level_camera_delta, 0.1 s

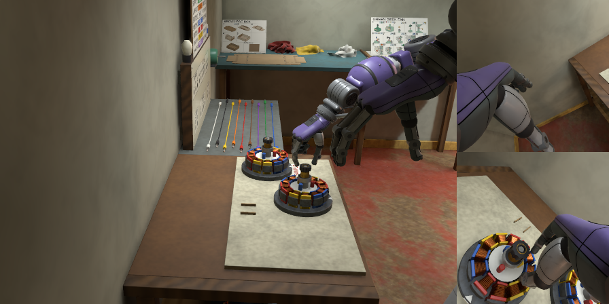R 231 551 1220, 0 100 0, -97 0 -25, 23, tips 16 21 124, 15 74 125, 6 44 74, -10 41 66. L 224 269 629, 0 100 0, 100 0 0, 96, tips 15 12 123, 21 -106 124, 4 -106 125, -13 -107 122. Base. Camera 684, 0 39 92, 100 -1 0

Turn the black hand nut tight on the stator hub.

R476499483500500500498t499500500i500498500m500500500r500500500 L500500499 B500500500
